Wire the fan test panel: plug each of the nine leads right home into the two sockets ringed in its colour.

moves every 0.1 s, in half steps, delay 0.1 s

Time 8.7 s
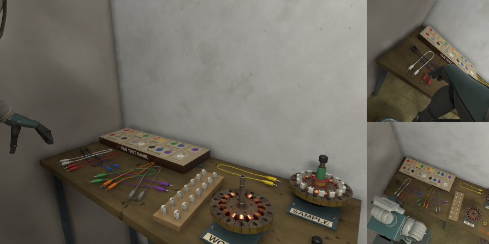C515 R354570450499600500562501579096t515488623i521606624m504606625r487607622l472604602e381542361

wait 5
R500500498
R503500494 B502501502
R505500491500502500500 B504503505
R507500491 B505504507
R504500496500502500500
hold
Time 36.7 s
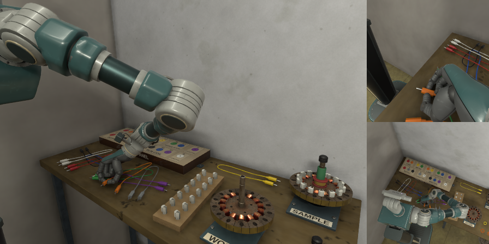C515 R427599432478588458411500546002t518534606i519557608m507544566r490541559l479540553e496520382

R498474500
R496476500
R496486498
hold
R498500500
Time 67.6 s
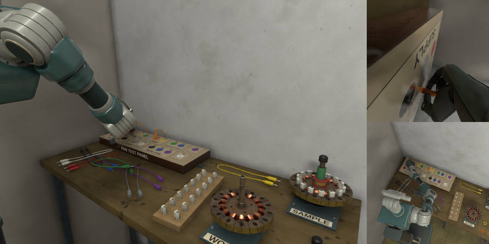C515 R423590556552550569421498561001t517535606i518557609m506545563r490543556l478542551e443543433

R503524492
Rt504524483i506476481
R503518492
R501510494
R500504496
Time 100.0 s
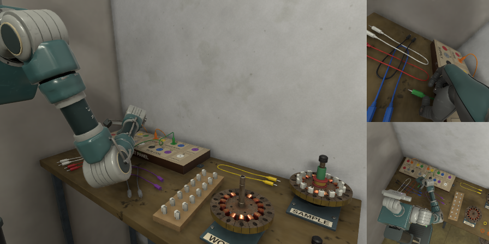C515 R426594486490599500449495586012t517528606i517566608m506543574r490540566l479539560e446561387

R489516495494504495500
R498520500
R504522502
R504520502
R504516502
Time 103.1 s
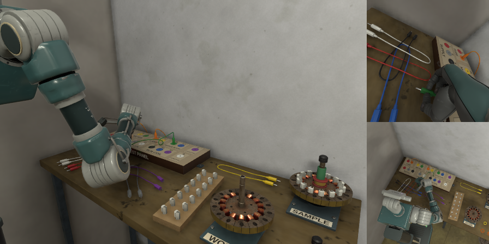C515 R426593486493600496451499587002t518534606i519557608m507544567r490542560l478540554e447561388

hold
R496478500t500503498i501495497
R496454500t500504498i501494497m500501498r500500498l500501498
R498428500i501493497m500500497r500501497e508496521
R500410502500500498500m500500497e511492531
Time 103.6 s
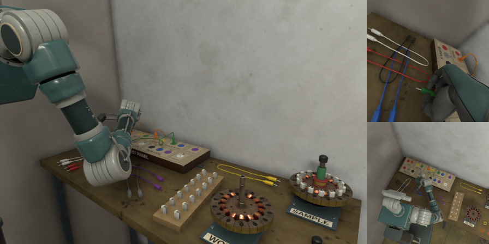C515 R426586486493600496451500587001t518534606i519556608m507544566r490542559l478541553e448561390

R501406508503498494500t500505498m500501498r500501498l500501498e516488540
R506418519507496489500t500506497i501492496m500501498
R510450533512492479500t500505497i501494496
R513478546517490474500i501494497
R516494552521488470500
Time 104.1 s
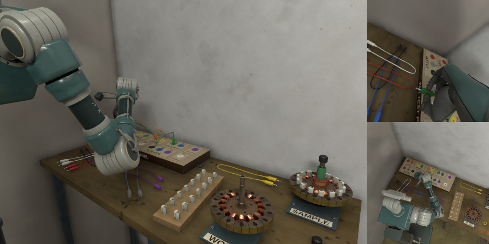C515 R429567492504600503447499585002t518534606i518556608m507545563r490543556l478542551e452557401

R516498552523488470500
R516498550523488470500t501506497i502492496
R516500550523488470500t501507496i502491495
R516500552525488471500t501509495i502490494
R516500552525490473500t500510495
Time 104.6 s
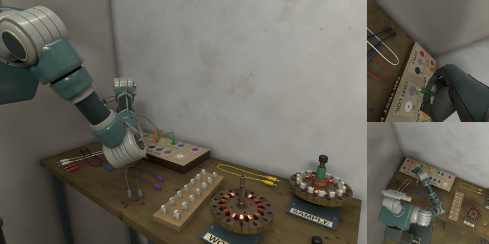C515 R435566507529592525438498578002t518534606i519556609m507545563r490543556l478542551e456554405

R516498552527490473500t501511494i502489493
R516498550527488473500
R516500550527488475500
R516500552527488475500e499498506
R516498552529488475500
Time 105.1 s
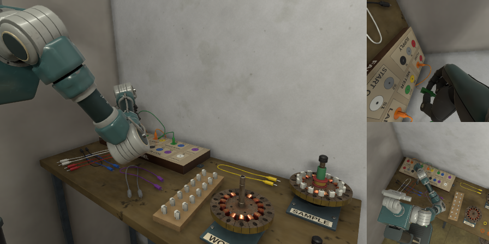C515 R440566520545576547431497572001t518534606i519556608m507545563r490543556l478542551e457553407

R514500550529490475500
R517504548529490477500
R515514546529490479500
R510534533522492482500
R502552520515494488500
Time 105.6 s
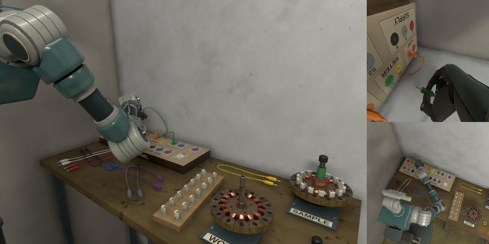C515 R447567536554548569423495563001t518534606i519556608m507545563r490543556l478542551e456552409

R499552508511496493500t500509496i502490494
R496542502504498496500t500505497i502493496r500501499
R498524498502498498500t499504498i501494497
Rt500504498
hold
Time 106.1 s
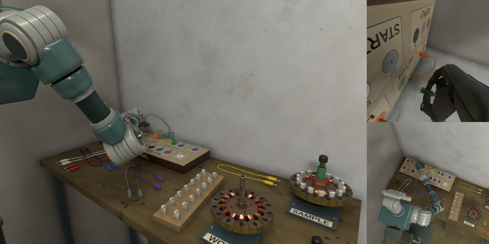C515 R447577538554541574421495561002t518534606i519556609m507545563r490543556l478542551e454554408

R496498500
hold
hold
R498500500
R498512500496500500500
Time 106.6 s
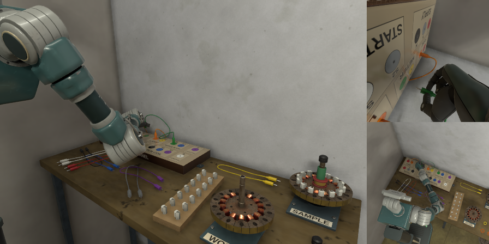C515 R447577538554541573421495561002t518534607i518556609m507545563r490544556l478542551e454554408

R496524498494500499500
R496528498494500499500
R496526498494500499500
R496518500
R496514500498500500500
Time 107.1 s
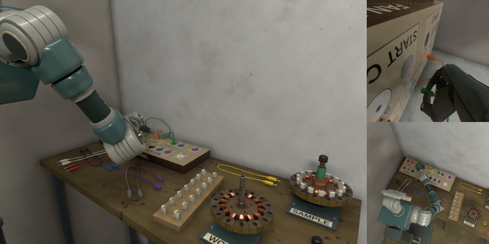C515 R447584538554544571421498561002t518534607i518556609m507545563r490544556l478542551e453554409

R496512500498500502500
R498510498
R498506498494500503500
R496506496491500505500
R496504498493500505500
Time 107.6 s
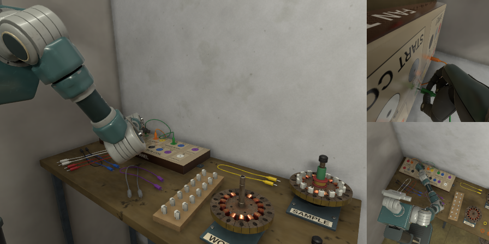C515 R446586538553549570421499561002t518534607i518556609m507545563r490544556l478542551e455553410

Rt500505498i501493496
Rt501506497i502492495
Rt501507496i502491494
Rt501511494i502488492r500499501
R500504496t502518490i504482487m500500501l501499501
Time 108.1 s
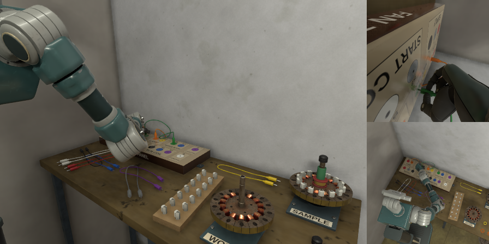C515 R446587538552550569421498561002t518534607i520556609m507545563r490543556l478542551e455552410

R501508494t503524484i504476480
R503512494l501500500
R502514496t505525483i505475479r500501499
R502518496m500500499
R502522496t505525483
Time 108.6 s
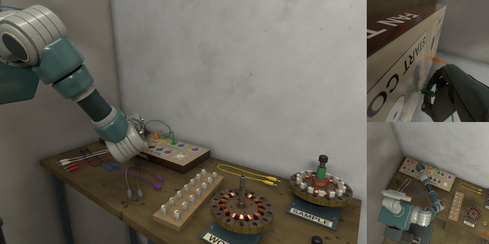C515 R446589537552550569421498561001t516535607i519556609m507545563r490543556l479542551e455553410

R503522494
R503522494
R503522494
hold
R503514494
R500508496
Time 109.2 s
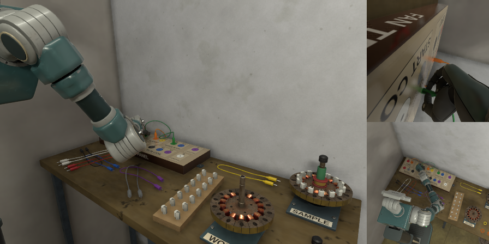C515 R447590537552549570421497561001t516535606i518557609m507545563r490543556l479542551e455553410

R500502498
R498496498
hold
R498498498
hold
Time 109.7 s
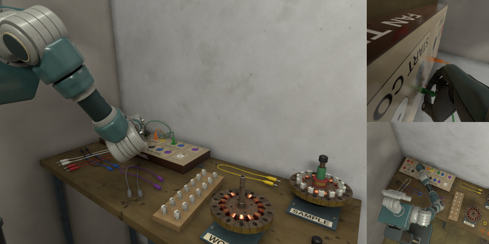C515 R447589537552550569421498561001t516535606i519556609m507545563r490543556l479542551e455553410

hold
Rt503514492i503485491
Rt500499500i500499500
Ri500501500
Rt500498500i500502500
R500500500t500497500i500502499
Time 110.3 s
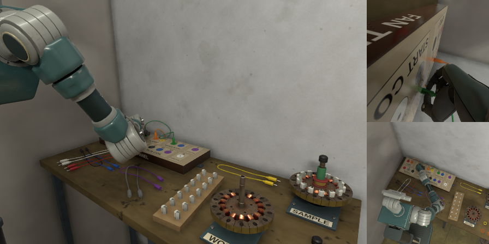C515 R447589537552550569421498561003t516534606i518558610m507545563r490543556l479542551e455553410

Rt500497500i500502499
Rt500494500i499509499m500499504r500498503l500499501
Rt501497500i499509499m500499506r500499503l500498505
Ri499505499m500500506r500498507l500499504
Ri500500499m500500506r500500504l500499503
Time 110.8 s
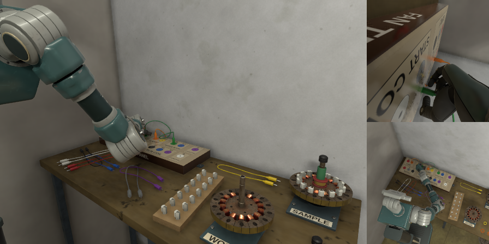C515 R447589537552550569421498561012t517528606i517567608m507544568r490542560l478540555e455553410

Ri500498500m500500505r500499502l500500502
Rm500499504r500500502
R493496493i500499500l500500502
R486494482
R481484476m500500501r500500502l500500502
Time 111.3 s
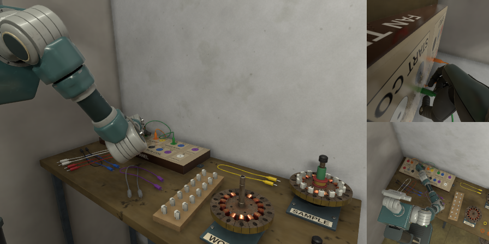C515 R446589536552550569421498561011t517529606i517565608m507543573r490541564l478540557e454554408

R479468475498500502500
R482446480493500505500l501500501
R489428487489500509500r500499501l501499501e525486507
R495428493487500509500
R494444495489500507500
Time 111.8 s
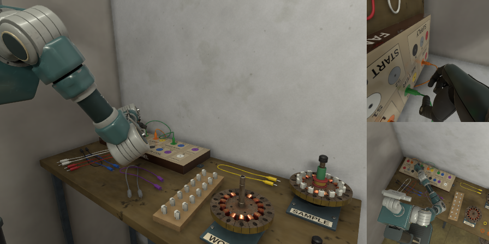C515 R442575531549558565421498561011t517529606i517565608m507543574r490540566l479539559e459552407

R492466495
R496484498
hold
R498500500
hold
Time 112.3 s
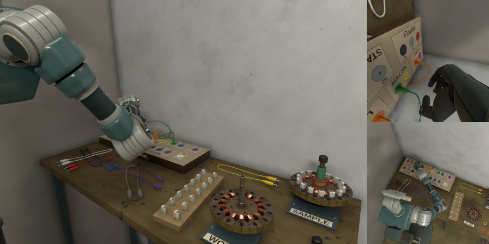C515 R442571531548560564421499561011t517529606i517565608m507543574r490540566l479539560e460551408

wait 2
R498498500
Re504508504
Re507516507
Re507522509
Re507524509
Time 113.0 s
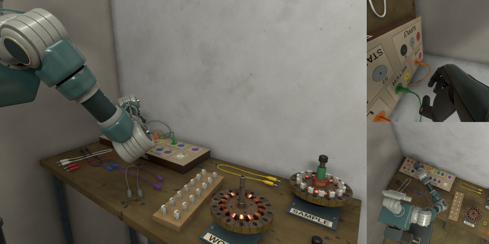C515 R442571531548560564421498561011t517529606i517565608m507543574r490540566l479539560e461554409

Re509528511
Re511530513
Re509530513
Re507528513
Re507524513
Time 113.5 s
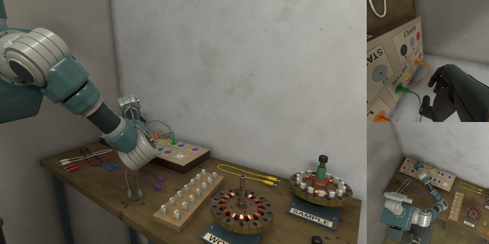C515 R442571531548560564421499561011t517529606i517565608m507543574r490540566l479539560e463562412

Re507522511
Re505518509
hold
Re502506504
hold
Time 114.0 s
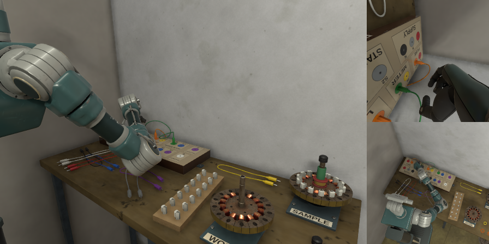C515 R442570531548560564421499561011t517529606i517565608m507543574r490540566l479539560e464566414

hold
hold
hold
R505502492498506502500t500503500i500497500
R516502484496514504500t501505500i501495500
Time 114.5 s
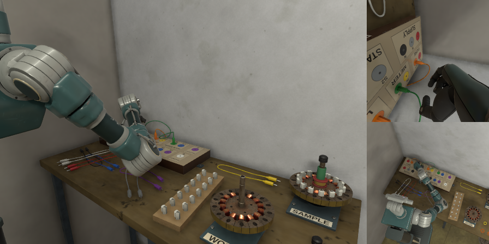C515 R442571530549560563422498562010t517529606i517565608m507543574r490540566l479539560e464566413

R527500475493522505500i501495500
R538498468491528507500t500503500i500495500
R545498461491532511500i500496500
R549498459491536511500t500501500
R549498457491538511500t500502500
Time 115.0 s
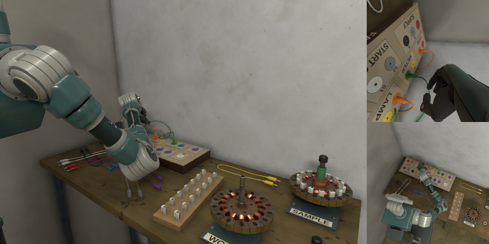C515 R454571521557569544440498580001t517534607i518558608m507543574r490540566l479539560e462569409

R547500457491538511500t500500499i500498499
R549500457492536513500t500505496i501493496m500500498r500500498l500500498
R549500459492536513500t500500499i500499500m499500500r499500500l500501500
R549498459492536513500t501505498i501496498m500500499r500500499l500500499
R547498459494536513500t500499502i499504502m500500501r500500501l500500501
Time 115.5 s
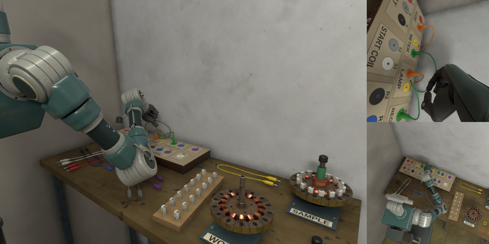C515 R467571508558579519470499596000t518537604i519554607m506543573r490540565l479539559e461571406

R549498457497538512500
R549500457496538514500
R549498457498536514500
R547498457498536514500
R549500457500536514500
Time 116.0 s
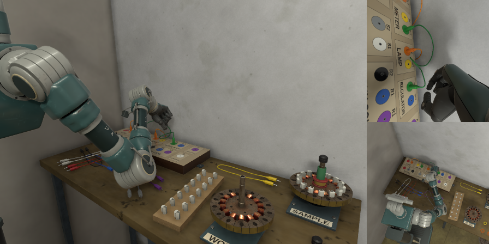C515 R481572496550587499504499600000t518536606i518557608m507543574r490540566l478539559e461572403

R549500459500536514500
R549500457503536512500
R547498457503536512500
R547498457505536513500
R549500457504536515500
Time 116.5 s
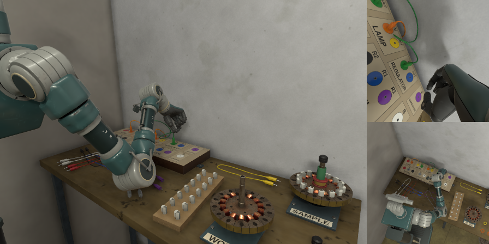C515 R494572484535593487537499593000t518536606i518557608m507543574r490540566l478539559e461573401

R549500457505536513500
R549498457507536511500
R547498457509536511500
R549498457509536511500
R549498457509536511500
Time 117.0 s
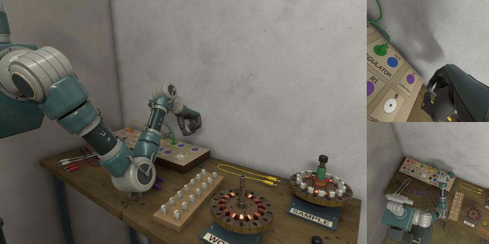C515 R507572473519597485566499575000t518536606i518557608m507543574r490540566l478539559e461574399

R547500457509536509500
R547500457509536509500
R547500457511536507500
R549498457513536508500
R549502455513536508500
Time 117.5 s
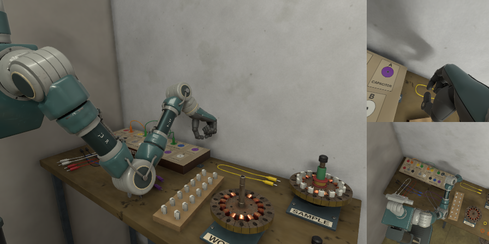C515 R520573461505599491587500550000t518536606i518557608m507543574r490540566l478539559e461574397

R549504455511536505500
R549506455512536503500
R551506455514536504500
R552510453514536502500
R552510452514536502500
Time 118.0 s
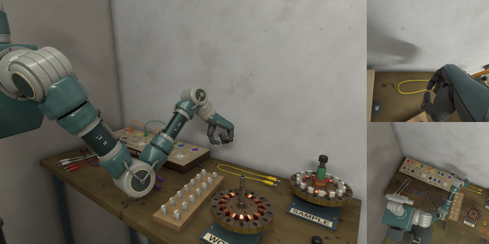C515 R534575450499600503598500518000t518536606i518557608m507543574r490540566l478539559e461574396

R552512452514536500500
R552512453514538500500
R552512453514536498500
R552510453515536496500
R552510453515536496500
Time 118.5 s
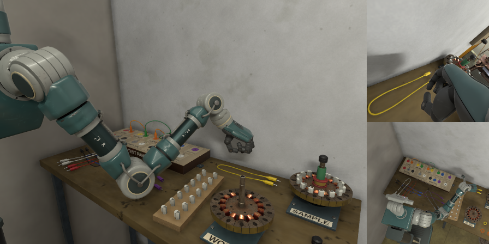C515 R549579437502599517599500484000t518536606i518557608m507543574r490540566l478539559e461574396

R552512453515536496500
R552512453515536496500
R552514453513536493500
R549518457511536491500
R536536466511534491500
